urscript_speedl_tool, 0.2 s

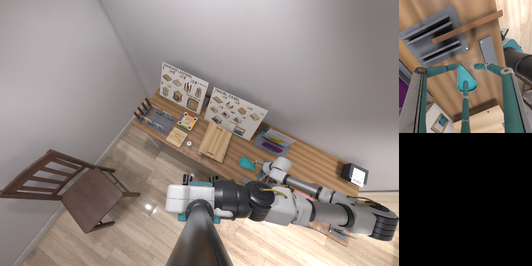R 411 1152 160, -10 99 5, -99 -10 -13, 50, tips 0 -31 200, 27 16 200, -27 16 199. Base. Camera 1234, -1 93 36, 100 1 0

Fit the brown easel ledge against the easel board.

speedl(in_tool([0.183, -0.074, 0.002, 0.11, 0.06, 1.21]), a=5)
rq_move(181)
set_thumb([0.000, 0.000, 0.000])
set_index([0.000, 0.000, 0.000])
set_middle([0.000, 0.000, 0.000])
set_base([0.000, 0.000, 0.00])
